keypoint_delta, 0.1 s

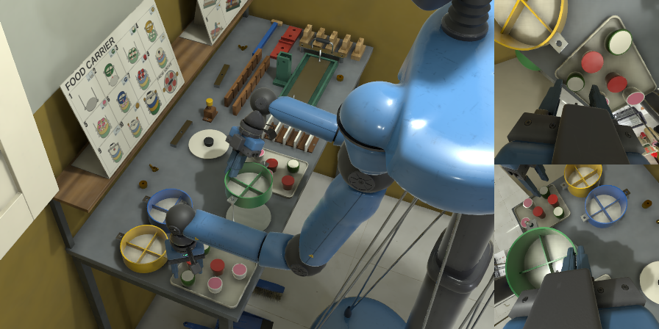R -44 1335 1171, -40 81 -42, -71 2 71, 7. L -159 1435 909, 0 100 0, 98 0 22, 54. Base. Camera 2315, 0 74 67, 100 0 0

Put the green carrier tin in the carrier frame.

R501526500495501505504501496 L500501499500501498499501502 B500500500
